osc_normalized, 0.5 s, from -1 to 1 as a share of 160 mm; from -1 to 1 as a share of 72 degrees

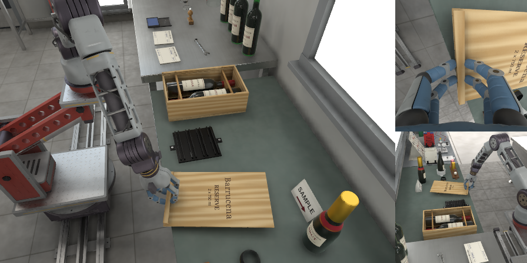R 539 -599 33, 28 -7 -96, 93 -23 29, 13, tips 18 -16 146, 18 14 147, -18 13 146, -18 -15 147. Base. Camera 532 -1069 835, 15 67 -73, 98 -21 1

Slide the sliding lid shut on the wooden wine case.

[-0.041, 0.029, 0.144, 0.002, 0.001, 0.006, 1.00, 0.000, 0.135, -0.094, 0.000, -0.173, -0.172, 0.000, -0.174, -0.172, 0.000, 0.169, -0.163, 0.000, 0.000, 0.000]
